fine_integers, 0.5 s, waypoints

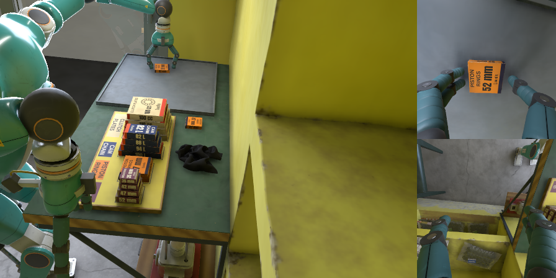R 340 -522 164, 0 -1 -100, 0 100 -1, 126, tips 0 -75 146, 12 74 147, -12 74 147. L 491 497 31, 0 0 -100, 100 0 0, 77, tips 0 48 146, 12 -47 147, -12 -47 147. Base. Camera 480 -931 654, 14 81 -57, 99 -11 9
33995,-52242,16431,-15,-31392,82,12610,0,-7491,14558,1152,7366,14673,-1151,7366,14673,49132,49721,3056,22203,22193,-39,7734,0,4779,14587,1151,-4679,14670,-1152,-4651,14689,0,0,0

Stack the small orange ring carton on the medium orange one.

33981,-52254,16434,-17,-31393,82,12610,0,-7487,14560,1152,7360,14675,-1152,7360,14675,49064,49695,2592,22227,22159,-33,5418,0,3579,14587,1151,-3479,14670,-1152,-3551,14689,8,15,0
